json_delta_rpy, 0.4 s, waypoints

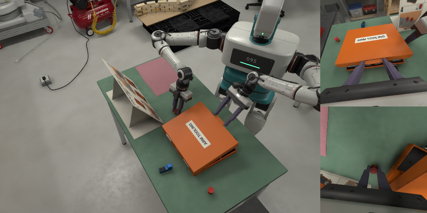R 401 -280 25, 24 -6 -97, 24 97 0, 26. L 389 -21 114, 53 -29 -79, -48 -88 0, 70. Base. Camera 1128 135 1087, -51 -37 -77, -53 84 -5

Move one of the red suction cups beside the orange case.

{"right": {"position": {"x": 0.0, "y": 0.1, "z": -1.0}, "rotation": {"roll": 0.0, "pitch": -0.1, "yaw": 0.0}, "grip": 0.35}, "left": {"position": {"x": -0.1, "y": 0.2, "z": 0.7}, "rotation": {"roll": -0.1, "pitch": -0.1, "yaw": 0.3}, "grip": 0.48}}
